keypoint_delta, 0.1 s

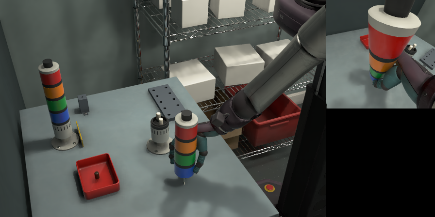R 46 743 735, -25 89 -37, -83 0 56, 50, tips 14 13 125, 24 77 125, 6 77 125, -10 42 57, -22 41 51. Base. Camera 833, -1 60 80, 100 2 0

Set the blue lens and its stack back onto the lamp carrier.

R500496500486499508512499491t504540489i498480496m499481494r500501500l500500500
